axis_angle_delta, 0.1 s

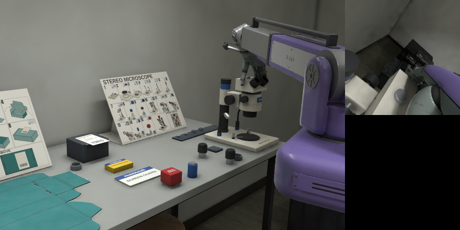R 526 -668 272, -1 2 -100, -18 -98 -2, 93, tips 15 -11 121, 21 110 114, 4 107 122, -12 107 118, -28 101 99. Base. Camera -58 901 530, 51 -82 -24, -85 -53 3

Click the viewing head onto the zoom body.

position: 0.0 0.0 -0.3; gripper: 9.0; thumb: -0.6 2.2 0.1; index: 0.0 -0.9 0.3; middle: 0.0 -1.5 0.2; ring: 0.1 -0.9 0.3; little: 0.0 -0.2 0.1
base: 0.0 0.0 0.0
